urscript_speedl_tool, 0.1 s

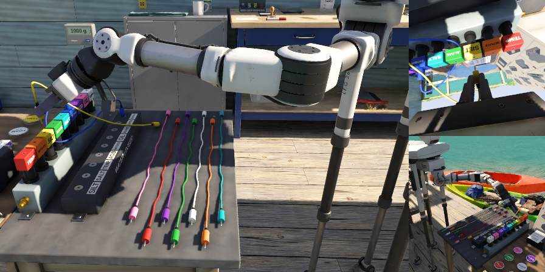R -357 297 705, -79 61 4, -5 0 -100, 12. Base. Camera 479, 0 46 89, 100 1 0

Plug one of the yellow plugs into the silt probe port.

speedl(in_tool([0.020, 0.009, 0.015, -0.03, 0.00, -0.03]), a=5)
rq_move(254)
set_base([0.000, 0.000, 0.00])
